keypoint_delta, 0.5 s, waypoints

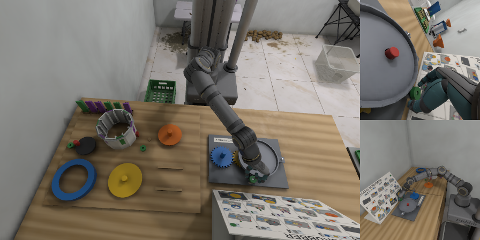R 296 726 178, -13 94 -31, 91 -1 -41, 24, tips 12 14 104, 13 64 105, 5 37 62. Base. Camera 1621, 0 85 53, 100 0 0

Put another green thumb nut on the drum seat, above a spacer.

R437464513484501531477502503t501497500i500503500m500500500 B500500500
